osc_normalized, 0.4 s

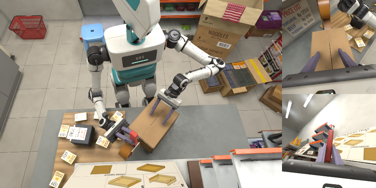R 573 -156 374, 63 48 61, 56 -83 8, 22. L 458 16 211, 38 -54 -75, -83 -56 -1, 79. Base. Camera 733 -180 1124, -44 14 -89, 29 96 1

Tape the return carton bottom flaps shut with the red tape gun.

[-0.080, 0.125, -0.085, 0.032, 0.018, -0.005, 1.00, 0.000, 0.000, 0.000, 0.000, 0.000, 0.000, -0.24, 0.000, 0.000, 0.000]
